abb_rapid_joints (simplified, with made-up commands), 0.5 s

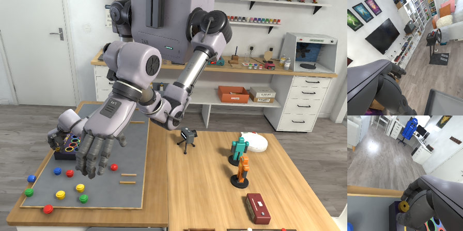R joints -3 -1 78 -39 -76 96, 370 -363 952, -1 1 -100, 7 -100 -1, 29, tips 15 24 124, 22 69 125, 5 68 125, -12 43 56, -28 40 51. L joints 40 -3 105 -3 -108 -1, 589 256 1362, 0 0 -100, -100 0 0, 96, tips 15 12 123, 26 -105 124, 5 -106 125, -16 -106 122, -40 -102 103. Torso joints 747. Base. Camera 882 625 1723, -73 -48 -48, -58 81 7
T_ROB_R: MoveAbsJ [-3.5,-1.4,77.7,-39.3,-75.5,96.1], v10, fine, tool0;
T_ROB_R: g_MoveTo 29.4;
T_ROB_R: Set_thumb [14.9,24.0,124.1];
T_ROB_R: Set_index [22.4,68.5,125.3];
T_ROB_R: Set_middle [5.0,68.2,125.2];
T_ROB_R: Set_ring [-11.7,42.7,56.2];
T_ROB_R: Set_little [-27.7,40.0,51.0];
T_ROB_L: MoveAbsJ [39.6,-2.9,105.0,-3.0,-107.7,-0.8], v10, fine, tool0;
T_ROB_L: g_MoveTo 96.0;
T_ROB_L: Set_thumb [15.0,12.0,123.1];
T_ROB_L: Set_index [25.9,-105.4,124.4];
T_ROB_L: Set_middle [5.0,-106.2,125.3];
T_ROB_L: Set_ring [-16.1,-106.3,121.7];
T_ROB_L: Set_little [-39.7,-102.0,103.2];
Set_torso [746.6];
Set_base [0.0,0.0,0.0];

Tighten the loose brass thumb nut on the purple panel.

T_ROB_R: MoveAbsJ [-16.9,8.9,92.1,-11.4,-42.2,33.8], v300, fine, tool0;
T_ROB_R: g_MoveTo 30.0;
T_ROB_R: Set_thumb [15.0,24.1,124.2];
T_ROB_R: Set_index [22.1,68.9,125.3];
T_ROB_R: Set_middle [5.0,68.9,125.1];
T_ROB_R: Set_ring [-11.4,40.0,65.9];
T_ROB_R: Set_little [-27.5,38.1,58.4];
T_ROB_L: MoveAbsJ [39.6,-2.9,105.1,-3.0,-107.6,-0.8], v10, fine, tool0;
